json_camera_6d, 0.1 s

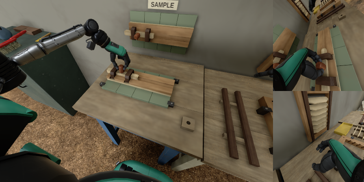R 546 -70 452, 0 0 100, 100 -7 0, 48, tips 15 15 125, 24 78 125, 6 78 125, -10 40 66, -21 39 59. L -84 -132 593, 3 64 77, -100 4 1, 22, tips 16 -27 124, 24 -64 126, 6 -65 125, -10 -42 56, -22 -42 51. Base. Head 22 44. Camera 466, -4 -64 -77
{"right": {"position": [0.546, -0.070, 0.452], "rotation": [-0.070, -0.998, 0.002, 0.998, -0.069, 0.003], "gripper": 0.048, "thumb": [0.015, 0.015, 0.125], "index": [0.024, 0.078, 0.125], "middle": [0.006, 0.078, 0.125], "ring": [-0.010, 0.040, 0.066], "little": [-0.021, 0.039, 0.059]}, "left": {"position": [-0.084, -0.132, 0.593], "rotation": [0.025, 0.766, -0.643, -0.999, 0.039, 0.007], "gripper": 0.022, "thumb": [0.016, -0.027, 0.124], "index": [0.024, -0.064, 0.126], "middle": [0.006, -0.065, 0.125], "ring": [-0.010, -0.042, 0.056], "little": [-0.022, -0.042, 0.051]}, "base": [0.000, 0.000, 0.000], "head": [0.379, 0.770]}

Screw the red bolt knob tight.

{"right": {"position": [0.546, -0.070, 0.452], "rotation": [-0.069, -0.998, 0.003, 0.998, -0.069, 0.003], "gripper": 0.048, "thumb": [0.015, 0.015, 0.125], "index": [0.024, 0.079, 0.125], "middle": [0.006, 0.079, 0.125], "ring": [-0.010, 0.040, 0.065], "little": [-0.021, 0.039, 0.059]}, "left": {"position": [-0.083, -0.132, 0.594], "rotation": [-0.455, 0.689, -0.564, -0.890, -0.331, 0.314], "gripper": 0.008, "thumb": [0.017, -0.044, 0.119], "index": [0.022, -0.054, 0.123], "middle": [0.006, -0.058, 0.122], "ring": [-0.010, -0.041, 0.057], "little": [-0.022, -0.042, 0.051]}, "base": [0.000, 0.000, 0.000], "head": [0.378, 0.770]}
